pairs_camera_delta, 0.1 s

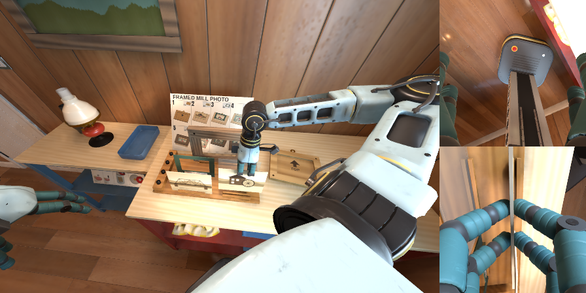R 89 90 530, -1 76 65, -10 64 -76, 0, tips 19 -7 130, 19 6 131, -19 6 131, -19 -7 131. L -373 175 318, 0 69 72, 66 -54 52, 112, tips 19 66 131, 19 -66 131, -19 -66 131, -19 66 131. Base. Head -36 46. Camera 619, 0 -69 -73

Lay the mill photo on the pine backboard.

R: position x=+53 y=-26 z=+2 rotation rx=-6.2 ry=-0.5 rz=-0.2 thumb thumb_x=+0 thumb_y=+10 thumb_z=-5 index index_x=+0 index_y=-18 index_z=-10 middle middle_x=+0 middle_y=-18 middle_z=-10 ring ring_x=+0 ring_y=+18 ring_z=-10 | L: position x=+0 y=+0 z=+0 | base forward=+0 left=+0 turn_left=+0.0
